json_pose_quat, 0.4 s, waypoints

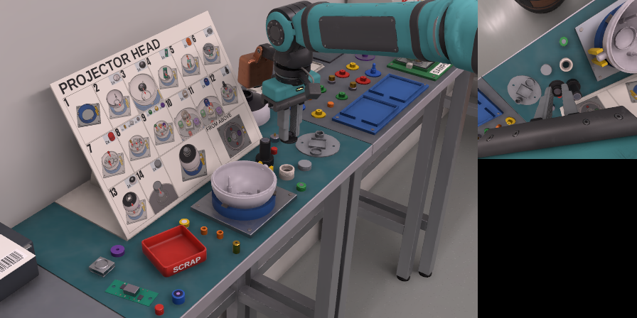R 683 -113 80, 0 -1 -100, 17 98 -1, 18. Camera -72 837 803, 57 -61 -55, -73 -69 1
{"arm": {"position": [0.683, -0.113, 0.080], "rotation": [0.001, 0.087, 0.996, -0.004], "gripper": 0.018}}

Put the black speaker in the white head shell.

{"arm": {"position": [0.653, 0.049, 0.089], "rotation": [0.000, 0.077, 0.997, 0.001], "gripper": 0.000}}
